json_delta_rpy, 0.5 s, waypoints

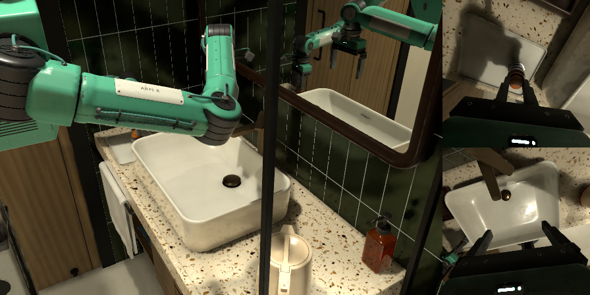R 607 45 1178, 0 0 -100, 0 -100 0, 110. L 409 464 920, 0 0 -100, 27 -96 0, 28. Base. Camera 138 -1040 1746, 33 78 -52, 91 -41 -3

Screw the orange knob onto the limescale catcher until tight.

{"right": {"position": {"x": -0.1, "y": 0.0, "z": 0.0}, "rotation": {"roll": 0.0, "pitch": -0.1, "yaw": 0.0}}, "left": {"position": {"x": 0.4, "y": 0.5, "z": -6.8}, "rotation": {"roll": 0.0, "pitch": -0.1, "yaw": 0.0}, "grip": 0.18}}
